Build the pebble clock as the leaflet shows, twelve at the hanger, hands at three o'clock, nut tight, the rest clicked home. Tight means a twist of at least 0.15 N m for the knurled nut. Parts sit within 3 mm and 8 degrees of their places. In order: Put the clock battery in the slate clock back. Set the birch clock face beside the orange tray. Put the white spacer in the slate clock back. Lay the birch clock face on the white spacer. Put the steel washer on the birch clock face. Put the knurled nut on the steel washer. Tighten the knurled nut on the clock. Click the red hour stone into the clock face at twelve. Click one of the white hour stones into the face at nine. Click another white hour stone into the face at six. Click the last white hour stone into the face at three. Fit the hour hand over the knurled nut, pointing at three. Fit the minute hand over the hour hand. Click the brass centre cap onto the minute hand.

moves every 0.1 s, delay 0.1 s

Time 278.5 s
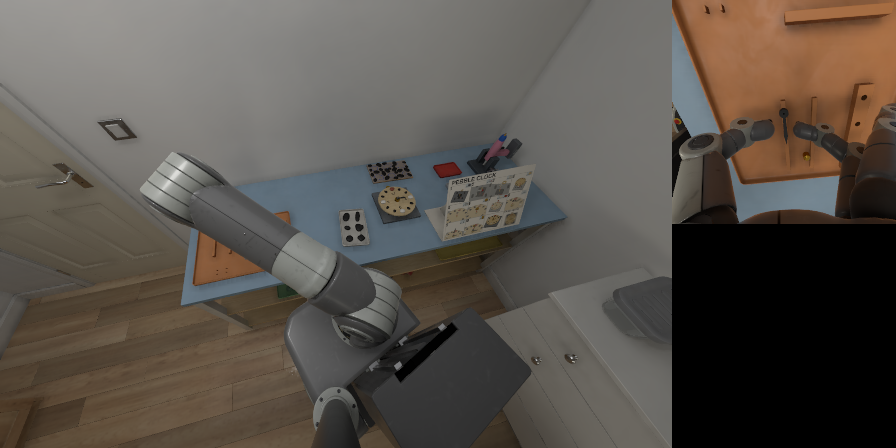C557 R411719370500600505489495599022t500476658i530622659m500521661r470625657e441569318 E466557

R500514502500500501500
R501512501
R501511500
R500508500
R499505500
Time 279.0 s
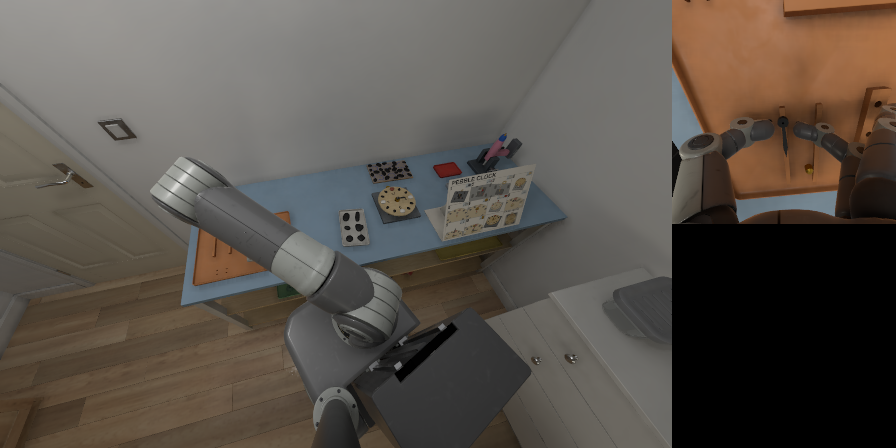C557 R411726371499600505489495599022t500476658i530622659m500521661r470625657e439574321 E466557

R500503500
hold
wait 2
Rt500505499i500503497m500494499
hold
Rt500505500m500494500
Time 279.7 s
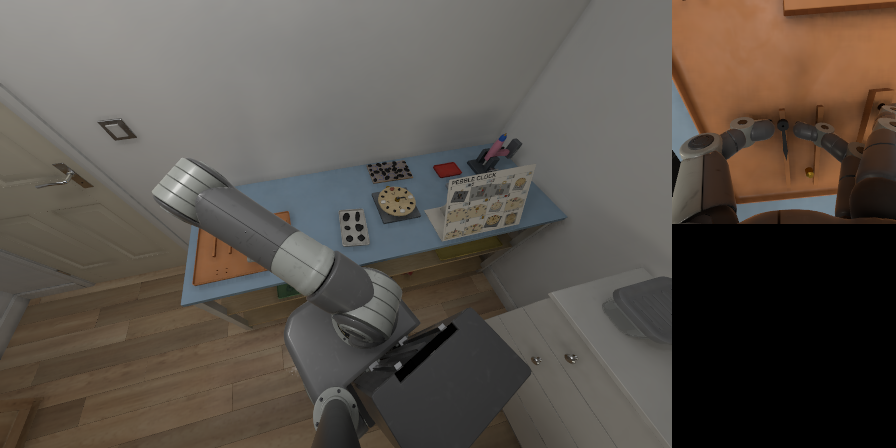C557 R411727371499600505489495599020t500477658i530622659m500520661r470625657e439575322 E466557

Rt500504500i500503497m500495500
Rt500503500m500495500
Rt500504500m500495500
Rt500499499m500499499
Rt500501498i500502498m500497497r500498502
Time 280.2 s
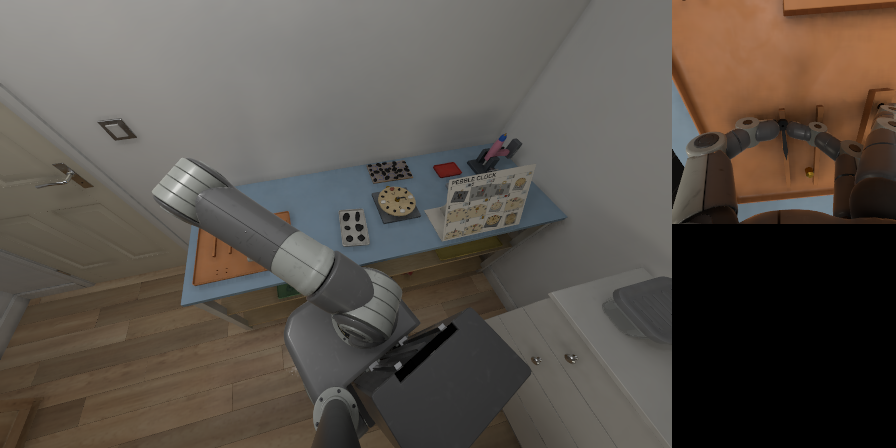C557 R411727371499600505489495599008t500482658i530621660m500513660r470625657e439575322 E466557

Ri500498501m500496497r500494505
Rt500503499i500496503r500493506
Ri500497502m500496499r500493505
R500498500i500499500r500493505
R500497500r500494505
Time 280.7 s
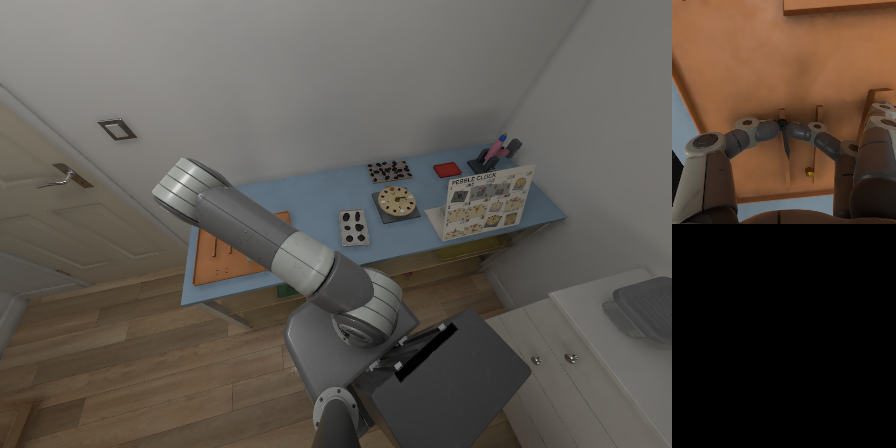C557 R411727371499600505489495599007t500482658i530615665m500512659r470619662e439575322 E466557

R500496500i500502499r500492505
R500493500i500503498r500495503
R500490500r500499501
R500489500r500497502
R500489500r500498501
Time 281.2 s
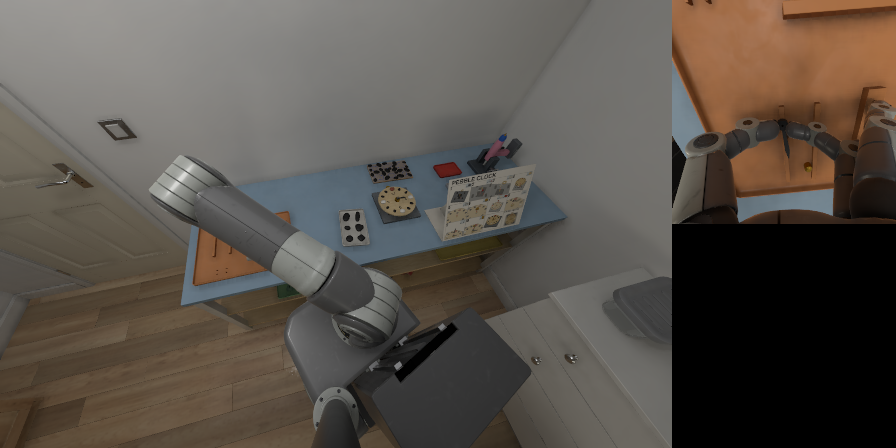C557 R411724371499600505489495599007t500482658i530613667m500513660r470610669e440572321 E466557

R501490500r500501499
R501491500r500500499
R500494500r500498501
hold
hold
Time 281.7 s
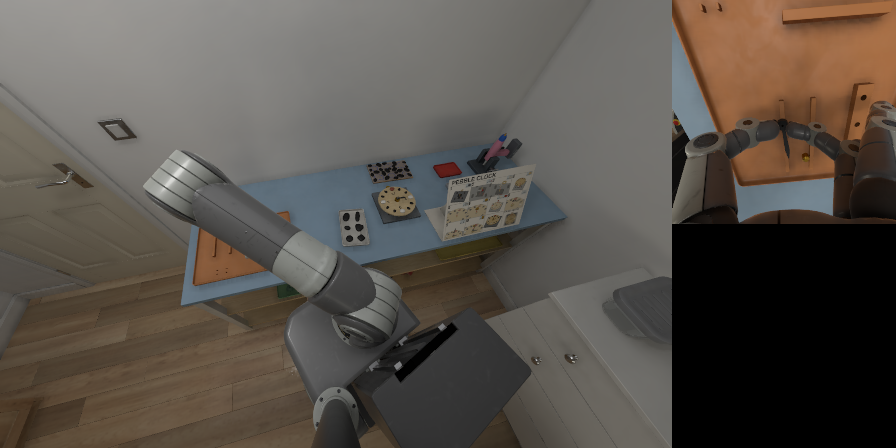C557 R411719371499600505489495599007t500482658i530614666m500513660r470607670e441569319 E466557

hold
R509494503500499500500t500503498m500495497
R518488507500498500500t500505497i500499501m500492496r500497502
R528484512500496500500i500497502m500491495r500494503
R536483514500494500500t500506497i500496503r500494503
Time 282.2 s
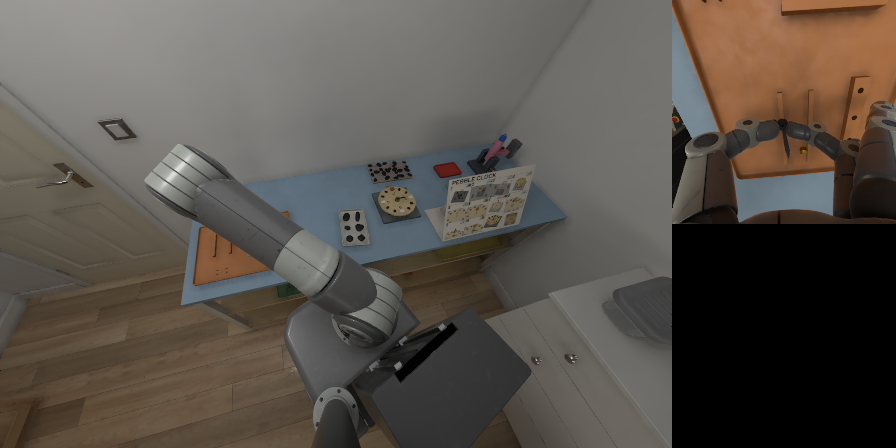C557 R415716372499600505488495599007t500482658i530613667m500513660r470605671e444566320 E466557

R541481515500492500500i500497502r500495503
R543480517500491500500i500497502r500495502
R545482518499490499500r500495502
R546484518499489499500i500498501
R546486518500489500500
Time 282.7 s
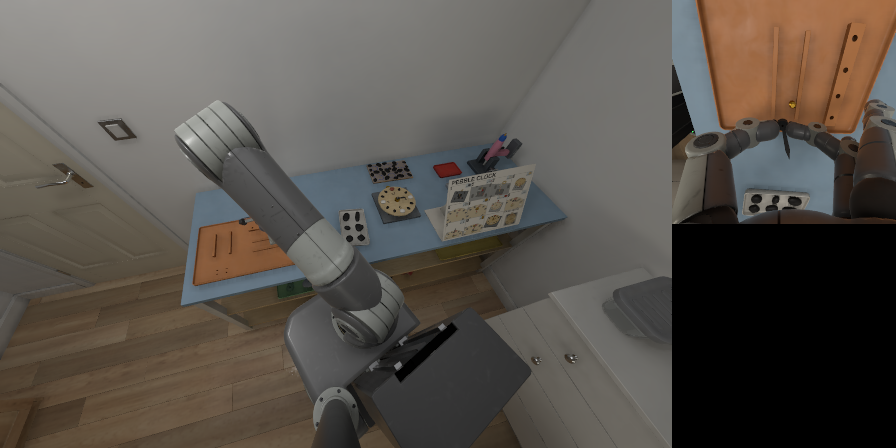C557 R438706381498600505472495596007t500482658i530608670m500512660r470596676e460553330 E466557

R547489518500488500500i500497502
R548493519499487499500i500496502
R548497519499487499500
R548499519500487500500
R548499519500487500500i500497501
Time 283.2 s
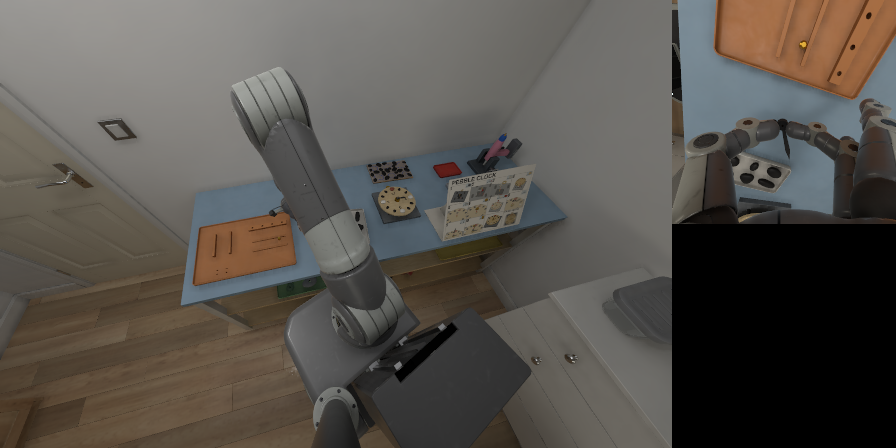C557 R464701392497600504449495586007t500482658i530603673m500512660r470595676e480547340 E466557

R548499519500486500500i500496502
R548500519500486500500e534501516
R548500519500486500500i500496502e533503514
R548500519500485500500
R548500519500486500500
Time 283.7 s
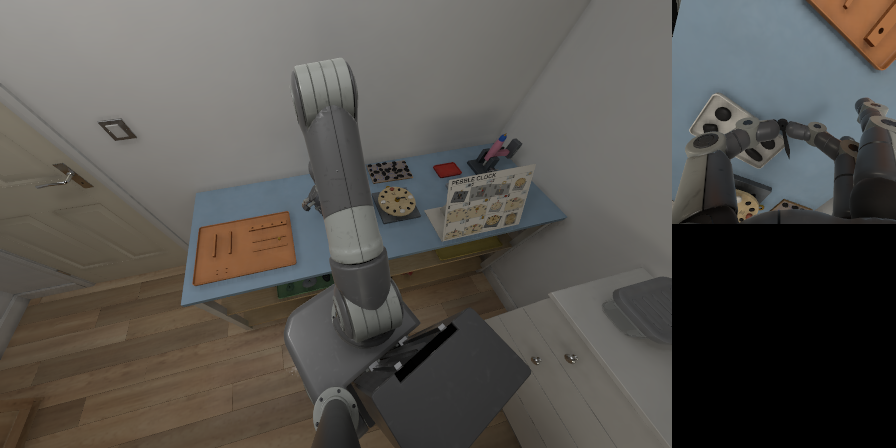C557 R491701402496600503428495569007t500482658i530599675m500512660r470595676e500547350 E466557

R548500519500486500500
R548501518500486499500i500498501
R548500519500486499500
R548500519500486500500
R548500519500487500500
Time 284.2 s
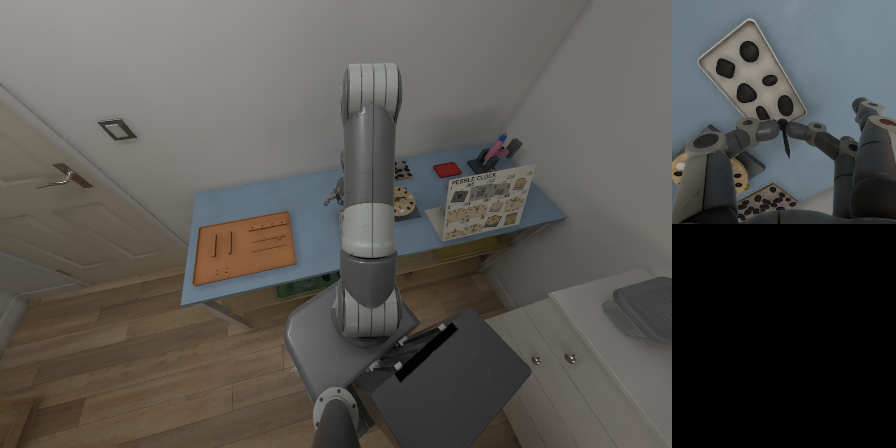C557 R518701413496600502411496545007t500482658i530596676m500512660r470595676e520550356 E466557

R548501519500487500500
R548502519500487500500
R548503519501488500500
R547504519501489500500
R547505518500490500500
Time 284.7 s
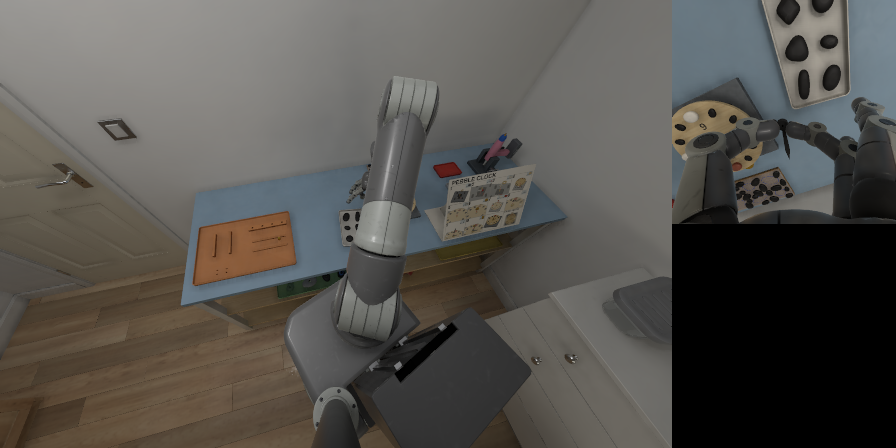C557 R545702424495600500402495521007t500482658i530595676m500512660r470595676e538558360 E466557

R547506518500491500500
R545506518501492499500
R541506516501493499500
R534507514501494500500
R528507511501495500500
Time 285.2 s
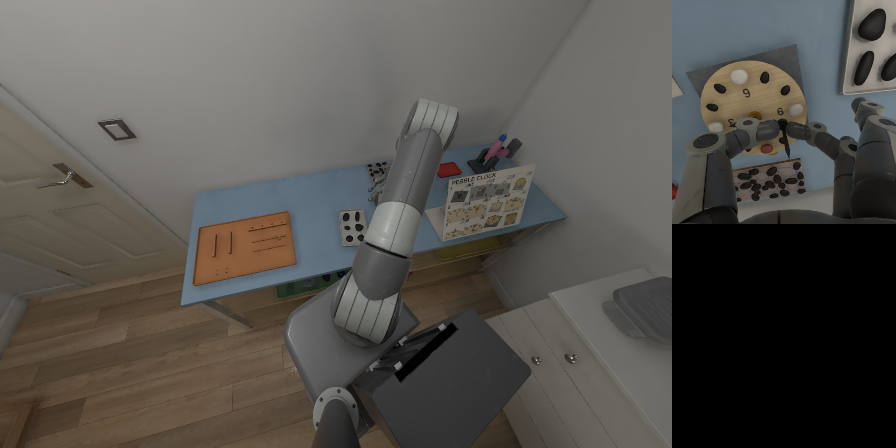C557 R570705434495600499400495503007t500482658i530595676m500512660r470595676e553571363 E466557

R520508508
R513508505500499499500
R506505502
hold
hold
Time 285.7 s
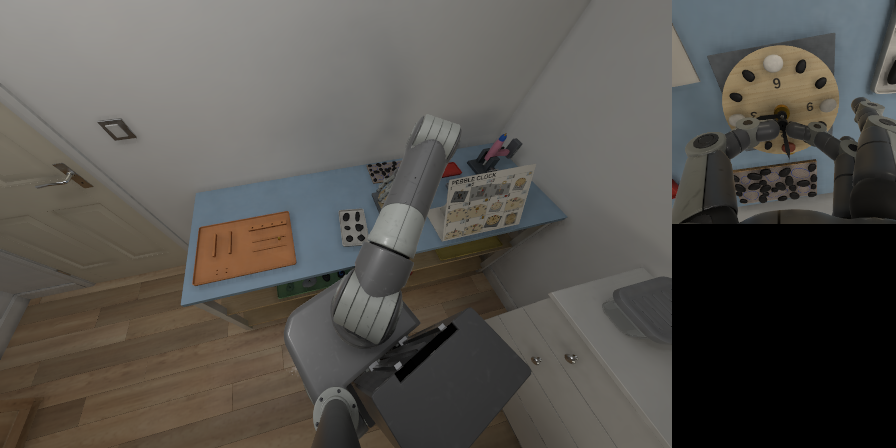C557 R580709438495600499400495498007t500482658i530595676m500512660r470595676e558580364 E466557

hold
R499502500
R499504501501500499500
hold
R500501500
